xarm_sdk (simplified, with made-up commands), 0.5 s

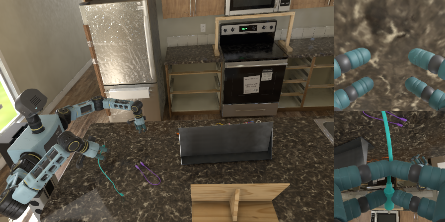R 462 -190 395, 28 54 -80, -89 45 -1, 0, tips 19 -5 108, 19 6 108, -19 9 107, -19 -10 107. L 524 391 70, -1 -1 -100, -45 89 0, 36, tips 19 26 110, 19 -26 110, -19 -26 110, -19 26 110. Base. Camera 859 -1017 1146, -8 84 -54, 100 3 -8
right.set_servo_cartesian([461.8, -189.9, 394.9, -179.1, 37.3, -116.2])
right.set_gripper_position(0)
right.move_thumb(18.6, -4.5, 108.0)
right.move_index(18.6, 5.6, 107.6)
right.move_middle(-18.6, 9.4, 106.8)
right.move_ring(-18.6, -10.4, 106.8)
left.set_servo_cartesian([524.4, 391.3, 70.1, -179.9, -0.5, -153.1])
left.set_gripper_position(272)
left.move_thumb(18.6, 25.9, 110.2)
left.move_index(18.6, -26.0, 110.3)
left.move_middle(-18.6, -25.6, 109.9)
left.move_ring(-18.6, 26.0, 110.3)
base.move(0.0, 0.0, 0.0)

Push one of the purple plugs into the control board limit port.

right.set_servo_cartesian([460.1, -231.0, 479.1, -180.0, 53.6, -162.0])
right.set_gripper_position(2)
right.move_thumb(18.6, 7.7, 96.8)
right.move_index(18.6, -13.4, 88.7)
right.move_middle(-18.6, -8.1, 90.5)
right.move_ring(-18.6, 7.3, 91.3)
left.set_servo_cartesian([524.6, 391.5, 70.0, -179.9, -0.5, -153.1])
left.set_gripper_position(270)
left.move_thumb(18.6, 26.3, 110.3)
left.move_index(18.6, -26.4, 110.4)
left.move_middle(-18.6, -26.6, 109.8)
left.move_ring(-18.6, 26.6, 110.3)
